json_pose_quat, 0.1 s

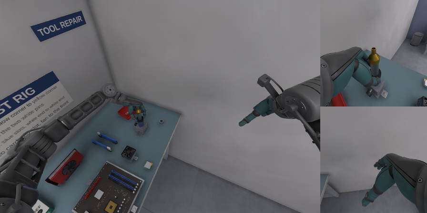R 638 -37 1162, -1 29 -96, 96 -26 -9, 96, tips 15 -12 123, 21 106 124, 4 106 125, -13 107 122. L 519 410 920, -21 -46 -86, -91 42 0, 19, tips 17 -23 125, 14 -70 125, 7 -45 63, -10 -43 56. Base. Camera 223 47 1527, 53 40 -75, 60 -80 0
{"right": {"position": [0.638, -0.037, 1.162], "rotation": [0.122, -0.791, -0.594, -0.084], "gripper": 0.096, "thumb": [0.015, -0.012, 0.123], "index": [0.021, 0.106, 0.124], "middle": [0.004, 0.106, 0.125], "ring": [-0.013, 0.107, 0.122]}, "left": {"position": [0.519, 0.410, 0.920], "rotation": [0.218, 0.519, -0.814, 0.142], "gripper": 0.019, "thumb": [0.017, -0.023, 0.125], "index": [0.014, -0.070, 0.125], "middle": [0.007, -0.045, 0.063], "ring": [-0.010, -0.043, 0.056]}, "base": [0.000, 0.000, 0.000]}

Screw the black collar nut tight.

{"right": {"position": [0.638, -0.038, 1.162]}, "left": {"rotation": [0.219, 0.516, -0.816, 0.140], "gripper": 0.005, "thumb": [0.016, -0.034, 0.122], "index": [0.016, -0.060, 0.123], "middle": [0.007, -0.046, 0.063]}}
